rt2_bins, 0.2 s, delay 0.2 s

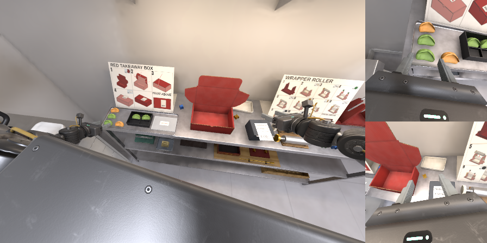R 593 -282 227, 71 40 -58, 49 -87 0, 63. L 375 626 43, 76 4 -64, 6 -100 1, 62. Base. Head 17 57. Camera 117 21 727, 52 16 -84, 30 -96 0

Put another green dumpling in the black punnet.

0 128 128 128 128 128 128 109 136 130 121 128 128 128 111 128 128 128 128 128
